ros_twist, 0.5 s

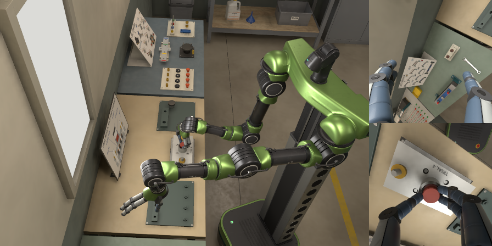R 454 -393 961, -1 2 -100, -21 98 2, 28, tips 0 -23 145, 12 22 146, -12 22 146. L 845 160 1351, 49 -4 -87, -87 -1 -49, 126, tips 0 75 145, 12 -74 147, -12 -74 147. Base. Camera 972 828 2561, -27 -63 -73, -93 35 4

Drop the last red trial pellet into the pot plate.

right_twist: {linear: {x: 0.000, y: -0.001, z: -0.003}, angular: {x: 0.00, y: 0.00, z: 0.00}}
right_gripper: {position: 0.027}
right_thumb: {thumb_x: 0.000, thumb_y: -0.018, thumb_z: 0.005}
right_index: {index_x: 0.000, index_y: 0.014, index_z: 0.003}
right_middle: {middle_x: 0.000, middle_y: 0.013, middle_z: 0.003}
left_twist: {linear: {x: 0.000, y: 0.000, z: 0.000}, angular: {x: 0.00, y: 0.00, z: 0.00}}
left_gripper: {position: 0.126}
left_thumb: {thumb_x: 0.000, thumb_y: 0.000, thumb_z: 0.000}
left_index: {index_x: 0.000, index_y: 0.000, index_z: 0.000}
left_middle: {middle_x: 0.000, middle_y: 0.000, middle_z: 0.000}
cmd_vel: {linear: {x: 0.000, y: 0.000}, angular: {z: 0.000}}
